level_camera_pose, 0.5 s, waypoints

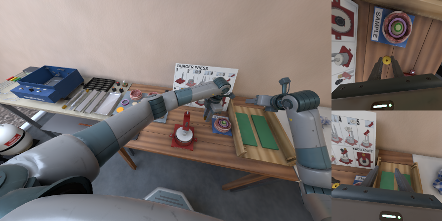R 509 474 468, 14 71 69, 98 0 -20, 60. L 266 606 455, 0 100 1, 15 1 -99, 30. Base. Camera 665, 0 76 65, 100 0 0
R627618367514571569598500480060 L566652364500600501515501401030 B500500500

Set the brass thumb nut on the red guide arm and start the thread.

L543617355500600500556500417000
